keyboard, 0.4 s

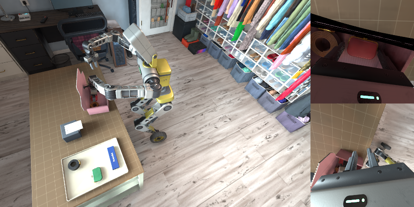R -481 919 1078, 0 100 0, 57 0 82, 29. L -475 1081 871, -20 98 -5, -25 0 97, 98. Base. Camera 1104, 5 80 60, 100 -6 0

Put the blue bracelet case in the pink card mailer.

L> d3 r24 w1
